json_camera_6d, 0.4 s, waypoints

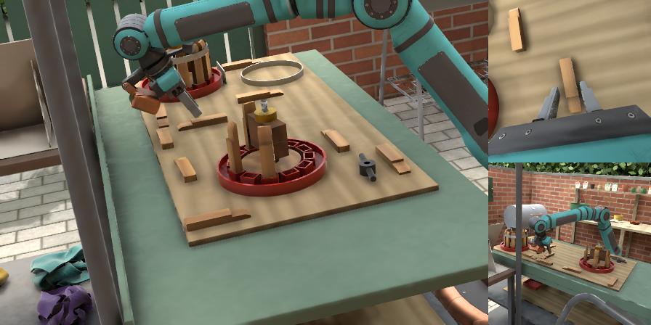R -118 -129 1868, 58 69 44, 22 39 -89, 40. Base. Camera 711, -12 -90 -42
{"arm": {"position": [-0.118, -0.129, 1.868], "rotation": [0.788, -0.612, -0.073, 0.219, 0.389, -0.895], "gripper": 0.040}, "base": [0.000, 0.000, 0.000]}

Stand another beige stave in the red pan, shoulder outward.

{"arm": {"position": [-0.114, -0.103, 1.879], "rotation": [0.789, -0.610, -0.080, 0.210, 0.390, -0.896], "gripper": 0.040}, "base": [0.000, 0.000, 0.000]}
